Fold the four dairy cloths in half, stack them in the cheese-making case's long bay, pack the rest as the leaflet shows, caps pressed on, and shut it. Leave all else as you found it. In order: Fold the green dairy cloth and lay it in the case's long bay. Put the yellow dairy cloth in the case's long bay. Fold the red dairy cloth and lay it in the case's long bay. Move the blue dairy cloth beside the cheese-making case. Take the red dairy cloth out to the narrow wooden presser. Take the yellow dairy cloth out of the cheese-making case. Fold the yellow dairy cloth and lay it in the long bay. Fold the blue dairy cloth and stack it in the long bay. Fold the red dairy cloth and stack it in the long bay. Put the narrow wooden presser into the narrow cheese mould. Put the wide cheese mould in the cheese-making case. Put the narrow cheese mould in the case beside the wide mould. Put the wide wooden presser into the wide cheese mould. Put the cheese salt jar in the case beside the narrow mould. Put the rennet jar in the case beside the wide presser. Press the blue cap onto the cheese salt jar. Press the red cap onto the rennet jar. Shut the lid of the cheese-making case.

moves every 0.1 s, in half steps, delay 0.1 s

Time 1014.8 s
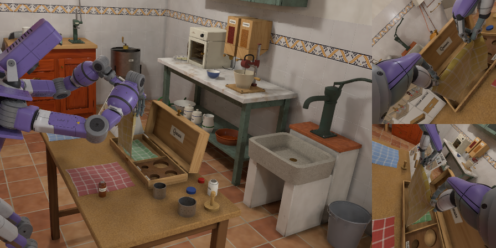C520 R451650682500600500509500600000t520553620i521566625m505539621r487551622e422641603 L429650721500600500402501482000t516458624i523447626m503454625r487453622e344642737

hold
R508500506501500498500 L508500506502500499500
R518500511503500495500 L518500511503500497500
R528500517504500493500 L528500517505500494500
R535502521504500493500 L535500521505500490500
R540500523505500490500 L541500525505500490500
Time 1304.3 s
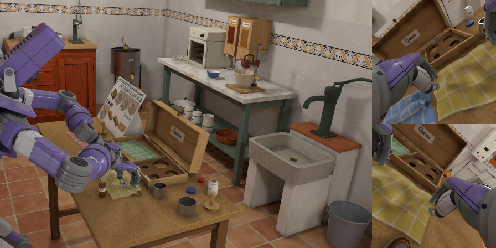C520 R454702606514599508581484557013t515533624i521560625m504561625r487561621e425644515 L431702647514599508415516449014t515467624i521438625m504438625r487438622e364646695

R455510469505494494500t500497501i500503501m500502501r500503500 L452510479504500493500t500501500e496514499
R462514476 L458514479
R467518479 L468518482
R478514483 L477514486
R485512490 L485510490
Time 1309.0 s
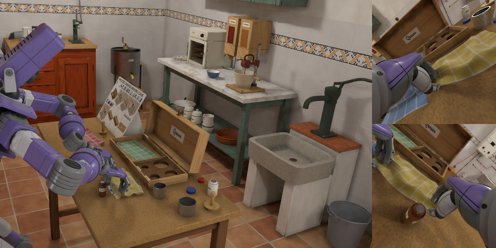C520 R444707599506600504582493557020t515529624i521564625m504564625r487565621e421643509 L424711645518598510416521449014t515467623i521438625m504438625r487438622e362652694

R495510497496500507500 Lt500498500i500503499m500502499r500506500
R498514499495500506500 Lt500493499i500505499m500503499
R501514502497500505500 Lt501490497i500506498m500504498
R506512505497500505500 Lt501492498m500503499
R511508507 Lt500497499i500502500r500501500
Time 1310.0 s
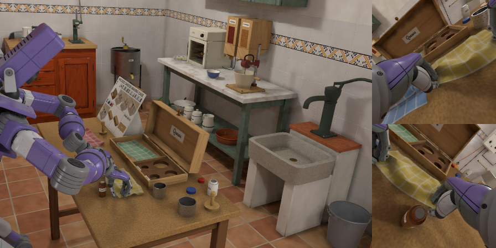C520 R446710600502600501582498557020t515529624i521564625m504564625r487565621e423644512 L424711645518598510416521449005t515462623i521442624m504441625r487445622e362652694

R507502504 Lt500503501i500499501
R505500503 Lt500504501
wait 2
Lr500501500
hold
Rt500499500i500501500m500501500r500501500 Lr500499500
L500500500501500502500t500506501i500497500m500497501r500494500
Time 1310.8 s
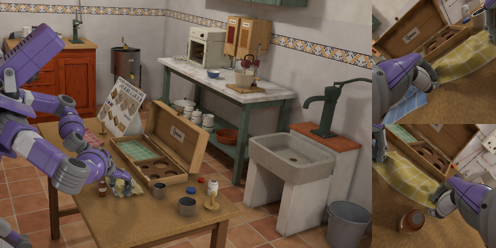C520 R448710601502600501582497557020t515529624i521564625m504564625r487565621e423644513 L424711645518598510416521449007t515463623i521441625m504441625r487447622e362652694

L500500500499500502500t500508501i500494500m500494500r500490500
R500498500 L500498500497500505500t499508501i500494500m500494500r500489500
R500496500500502500500 L500498500497500505500t500508501m500496500r500493500
L500498500497500505500t500507501
R501498502499500502500 L500496500497500505500
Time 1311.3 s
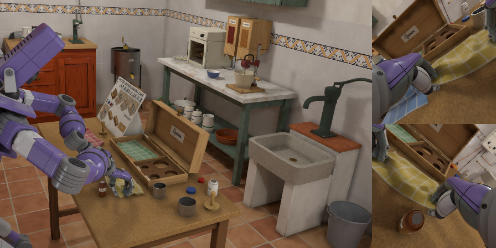C520 R448710601502600501582497557022t515528624i521565625m504565625r487566621e423644513 L424710644515599508416517449020t515470624i521435625m504435625r487435622e362651694

R501498502499500502500 L500496500497500505500t500504501
R500496500 L501496502497500503500t500500501
L500496500497500505500t500498500
R500496500499502502500 L500496500497500505500
L502496499497500505500
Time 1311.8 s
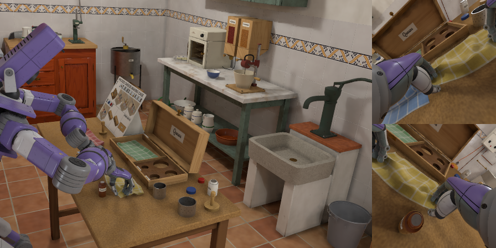C520 R448709601501600501582499557022t515528624i521565625m504565625r487566621e424643513 L424709644510599506415512449023t515473625i521435625m504435625r487434622e362650695

R501498502 L501498502497500505500
R498498501 L501498502497500505500
R500496500 L501496502497500505500
R502498501499502502500 L502496501497500505500
R503498503 L502498501495500506500
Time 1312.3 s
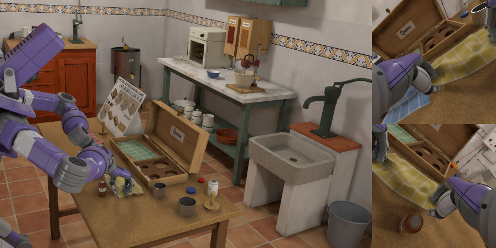C520 R448708602500600500583500556022t515528624i521565625m504565625r487566621e424643514 L424709644506600503414507449022t515472624i521435625m504435625r487434622e362649695

R503496503499502502500 L504498501495500506500
R503496503499502502500 L505496503497500505500
R505496503497502503500 L505496503497500505500
R506500505 L505500503497500505500
R506504507499500502500 L505504503497500505500e502492501
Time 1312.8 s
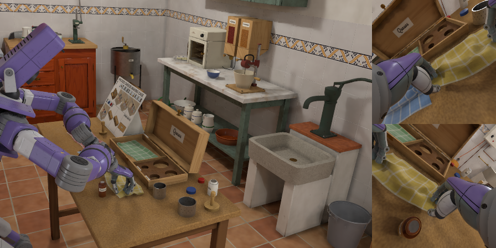C520 R449708602497600498584503554022t515528624i521565625m504565625r487566621e425643515 L425708645501600500414501448022t515472624i521435625m504435625r487434622e362648695

R506508505499502502500 L505506503497500503500
R506510505 L507508504497500503500
R506510507499502502500 L508510506
R509508508499502502500 L510506505499500502500
R511504509500504500500 L510504505
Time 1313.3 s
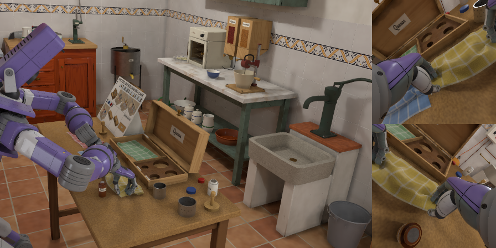C520 R450710604495600497585506553022t515528624i521565625m504565625r487566621e426644518 L426710646498600498414497449022t515472624i521435625m504435625r487434622e362648695

R511502507 L508502506
R510502505 L506500505
R507500504 L506500505
Rm500501500
Ri500501501
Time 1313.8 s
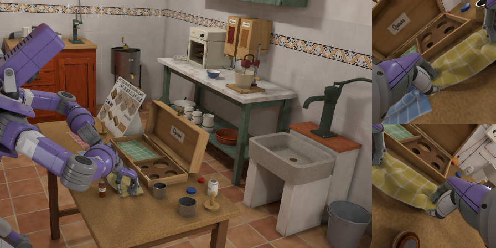C520 R452710606495600497585505552022t515528624i521564625m504565625r487566621e427645520 L428710647497600498414496448022t515472624i521435625m504435625r487434622e363648695

hold
Li500499500
Ri500501500
R501502502501502498500 L500502500502500499500
R501506502503502495500 L500504500503500497500
R498508501505500494500i500502500 L502506499503500495500
R498508501504498493500 L502508499502500493500
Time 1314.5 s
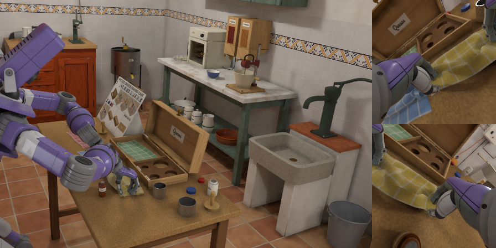C520 R453710606497600498586503551021t515528624i521564625m504565625r487566621e427645520 L428710647498600499414498448022t515472624i521435625m504435625r487434622e363648695

R498510501505500494500 L500508500503500495500i500498501
R498508501501500498500m500501501
Ri500503501 Li500497501
Ri500503501 Lm500499501
Ri500504501m500502501 Li500496501
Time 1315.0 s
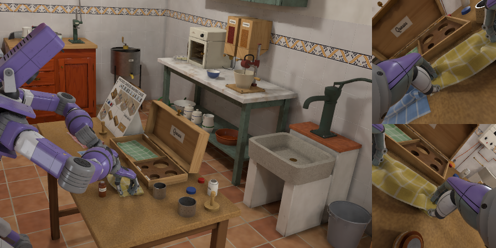C520 R453711606502600501586498551021t515528624i521564625m504564625r487566621e426646519 L428711647502600501414502448021t515472624i521436625m504435625r487434622e362649695

Rt500505500i500497501m500496501r500495500 Lt500495500i500503501m500504501r500505500
Li500504500m500505500
Rt500505500i500496500m500495500r500495500 Lt500495500i500505500m500505500r500506500
Rt500505500i500493500m500494500r500495500 Lt500495500i500506500m500506500r500506500
Rt500504500m500495500r500495500 Lt500494500m500505500r500506500
Rt500504500i501495500m500495500r500495500 Lt500493500i500507500m500506500r500506500
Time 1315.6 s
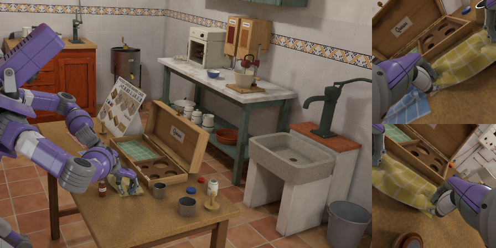C520 R453711606502600501586498551012t515533624i520561626m504559625r487560622e426646519 L429711647502600501414502448013t515469625i521440626m504441626r487441622e362649695

Rt500505500i501499499m500494500r500495500 Lt500494499i500508499m500506499r500506500
Rt500505500m500494500r500495500 Lt500494500i500505499m500506500r500506500
Rt500505500i500500499m500494500r500495500 Lt500494500i500502499m500505500r500506500
Rt500506500m500493499r500495500 Lm500505500
Rt500507500m500498499r500495500 Lt500494500m500504500
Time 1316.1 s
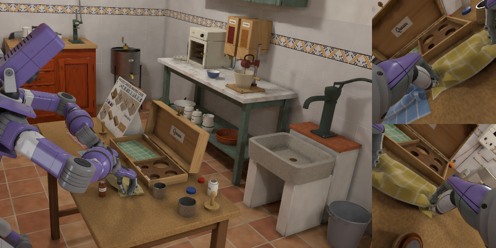C520 R453710606502600501586498551002t515539625i521560626m504552626r487552622e426646519 L429711647502600501414502448000t515460625i521446626m504449626r487450622e362649695

Rt500507499 Lt500492498i500505499m500502499
Rt501508497i500496499m501496498 Lt501481492i499512496m501505497
Rt502520492i499487496m501491497 Lt503469485i498521492m501510495
Rt504530486i499481493m501488495 Lt504468483i498522490m501511494
Rt504532484i499479492m501489495 Lt504469484m501510495r500501500
